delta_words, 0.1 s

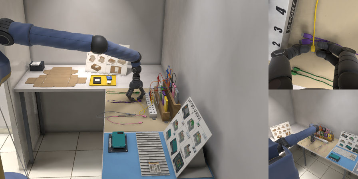R 38 1009 2008, 1 100 0, -90 1 -43, 19, tips 0 -22 159, 15 20 160, -15 20 160. Base. Camera 1012, 1 42 91, 100 -3 0

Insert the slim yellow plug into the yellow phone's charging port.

R left 2 down 3 away 4 tipaway 0 open 2t500499500i500501501m500502502 B500500500
